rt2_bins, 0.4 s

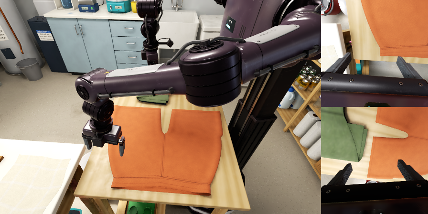R 396 -200 1057, 0 0 -100, 0 100 0, 110. L 619 151 970, 11 -2 -99, -94 33 -11, 110. Base. Camera 492 535 1505, -14 -72 -68, -98 18 1

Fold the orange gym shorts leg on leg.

0 128 128 128 128 128 128 0 118 160 135 131 147 142 0 128 128 128
